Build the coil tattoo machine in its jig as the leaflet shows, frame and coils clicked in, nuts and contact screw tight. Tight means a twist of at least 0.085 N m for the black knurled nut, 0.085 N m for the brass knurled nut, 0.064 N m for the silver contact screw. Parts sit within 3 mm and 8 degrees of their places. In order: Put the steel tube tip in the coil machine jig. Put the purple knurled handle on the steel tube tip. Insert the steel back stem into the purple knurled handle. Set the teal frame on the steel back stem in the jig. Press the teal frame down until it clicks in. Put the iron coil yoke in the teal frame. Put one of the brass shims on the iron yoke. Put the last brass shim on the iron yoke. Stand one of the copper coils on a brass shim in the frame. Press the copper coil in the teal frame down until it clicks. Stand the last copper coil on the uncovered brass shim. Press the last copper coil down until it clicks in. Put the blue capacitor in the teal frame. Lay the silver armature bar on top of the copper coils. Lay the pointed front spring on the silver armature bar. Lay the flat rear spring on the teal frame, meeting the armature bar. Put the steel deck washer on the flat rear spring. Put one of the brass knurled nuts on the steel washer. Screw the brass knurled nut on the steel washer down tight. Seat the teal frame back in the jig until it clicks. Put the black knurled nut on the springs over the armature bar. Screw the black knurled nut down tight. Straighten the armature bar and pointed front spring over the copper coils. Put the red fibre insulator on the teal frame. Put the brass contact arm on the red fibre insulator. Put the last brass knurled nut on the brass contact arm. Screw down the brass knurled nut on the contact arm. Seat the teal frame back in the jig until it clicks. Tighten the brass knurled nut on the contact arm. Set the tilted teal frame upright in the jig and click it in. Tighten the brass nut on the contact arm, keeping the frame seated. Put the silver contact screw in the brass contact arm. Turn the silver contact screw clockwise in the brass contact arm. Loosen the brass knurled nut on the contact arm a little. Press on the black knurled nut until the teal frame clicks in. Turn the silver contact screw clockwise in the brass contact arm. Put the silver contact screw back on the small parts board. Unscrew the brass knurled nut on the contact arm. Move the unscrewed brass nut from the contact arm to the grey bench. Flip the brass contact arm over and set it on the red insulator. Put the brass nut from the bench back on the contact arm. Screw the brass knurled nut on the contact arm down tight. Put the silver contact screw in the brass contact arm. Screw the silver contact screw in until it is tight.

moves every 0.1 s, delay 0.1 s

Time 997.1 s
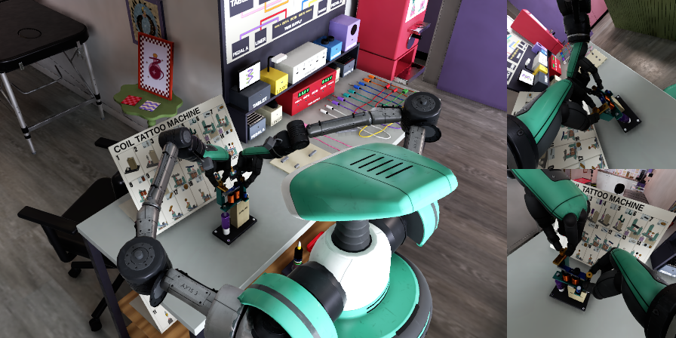C541 R490721498469589468423497564003t517533625i517558626m507545563r490543556l478541551e608667505 L473712487503600502425503434004t515467624i516441625m507455563r490457556l478459551e444683392

Lt500504500i499495500m500501504r500502504l500501502
Li499496500r500501503l500502505
Lm500501508r500502507l500501504
Lm499500505
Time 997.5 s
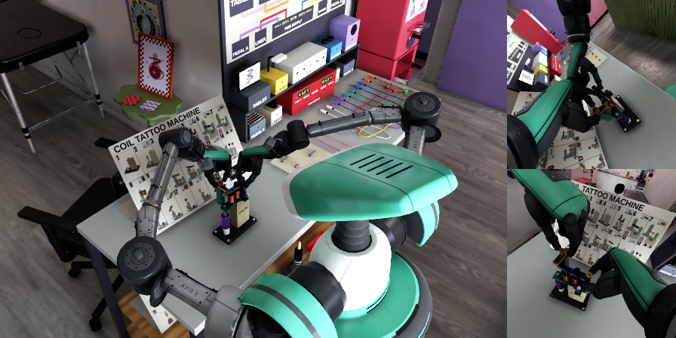C541 R490721498469589468423497564003t517533625i517558626m507545563r490543556l478541551e608667505 L473712487503600502425503434009t515470624i515437625m507456566r490458559l478460553e444683392

Lt500499500m499499504r500500504l501500502
Lm500500502r500500502
Lm500500502r500500502
Lm500500502l500500502
Lm500500502r500500502
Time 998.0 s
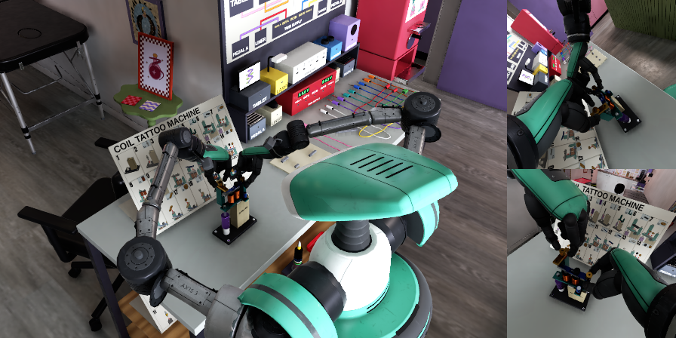C541 R490721498469589468423497564003t517533625i517558626m507545563r490543556l478541551e608667505 L473712487503600502425503434009t515470624i515436625m506456573r490459565l478460558e444683392

hold
L498499501l501500501
L496498504m500500501
L495498506l501501501
L497498507
